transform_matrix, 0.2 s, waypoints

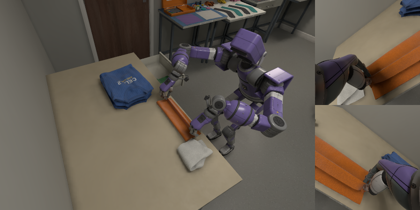R 635 -149 845, -7 0 -100, 100 0 -7, 0, tips 15 40 123, 22 55 126, 4 56 125, -12 49 122. L 634 167 846, -6 0 -100, -100 0 6, 0, tips 16 -43 122, 20 -59 125, 3 -55 124, -13 -52 122. Base. Camera 1125 583 1697, -34 -60 -73, -88 48 2
right matrix: 0.001 0.997 -0.072 0.635 1.000 -0.001 0.000 -0.149 0.000 -0.072 -0.997 0.845; gripper: 0.000; thumb: 0.015 0.040 0.123; index: 0.022 0.055 0.126; middle: 0.004 0.056 0.125; ring: -0.012 0.049 0.122
left matrix: 0.002 -0.998 -0.057 0.634 -1.000 -0.002 0.002 0.167 -0.002 0.057 -0.998 0.846; gripper: 0.000; thumb: 0.016 -0.043 0.122; index: 0.020 -0.059 0.125; middle: 0.003 -0.055 0.124; ring: -0.013 -0.052 0.122
base: 0.000 0.000 0.000

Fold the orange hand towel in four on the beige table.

right matrix: 0.001 0.996 -0.090 0.633 1.000 -0.001 0.001 -0.150 0.001 -0.090 -0.996 0.836; thumb: 0.018 0.058 0.116; index: 0.020 0.042 0.120; middle: 0.005 0.049 0.122
left matrix: 0.001 -0.997 -0.076 0.632 -1.000 -0.001 0.001 0.167 -0.001 0.076 -0.997 0.837; thumb: 0.017 -0.058 0.116; index: 0.021 -0.047 0.121; middle: 0.004 -0.052 0.123
